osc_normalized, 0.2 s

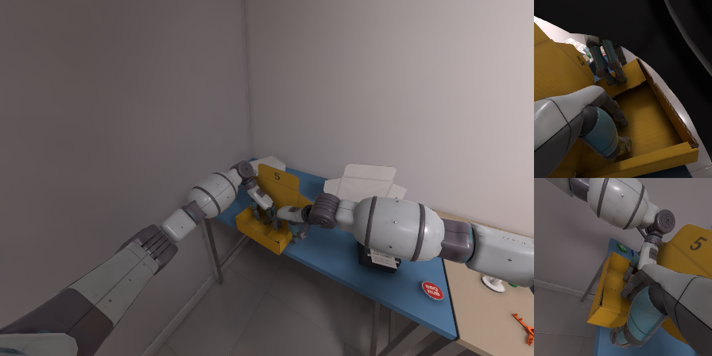R 650 84 955, 7 8 -99, 57 82 11, 69, tips 21 13 153, 30 102 154, 6 103 155. L 751 208 903, -1 1 -100, 20 98 1, 22, tips 22 -38 153, 30 -79 154, 6 -82 154. Base. Head 15 33. Camera 141 22 1547, 81 22 -54, 26 -97 0

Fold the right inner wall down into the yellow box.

[0.000, 0.010, -0.046, 0.055, -0.024, 0.111, 0.10, 0.000, 0.043, 0.000, 0.000, -0.043, 0.000, -0.001, -0.035, 0.000, 0.000, 0.000, 0.000, 0.000, 0.000, 0.000, 0.57, 0.000, 0.000, 0.000, 0.000, 0.000, 0.000, 0.000, 0.000, 0.000, 0.000, 0.000, 0.000, 0.000, 0.000]
